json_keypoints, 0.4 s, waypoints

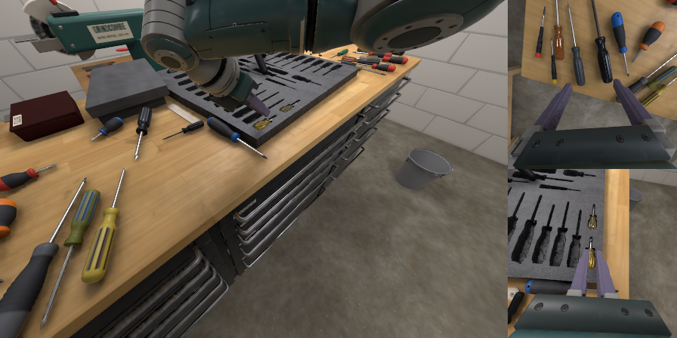R 411 -310 76, 6 -71 -70, -100 -9 0, 12. L 388 298 124, 8 -3 -100, 42 -91 6, 80. Camera 157 -53 283, 48 -44 -76, -68 -74 0
{"right": {"points": [404.2, -225.4, 160.6, 427.4, -308.8, 75.9, 395.3, -311.6, 76.0]}, "left": {"points": [378.3, 301.8, 243.3, 408.8, 253.1, 126.6, 366.7, 343.6, 120.8]}}

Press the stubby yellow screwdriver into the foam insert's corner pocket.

{"right": {"points": [375.8, -218.9, 205.2, 423.4, -299.7, 120.3, 343.5, -306.6, 119.9]}, "left": {"points": [378.2, 301.8, 243.4, 408.6, 253.2, 126.7, 366.5, 343.7, 120.9]}}
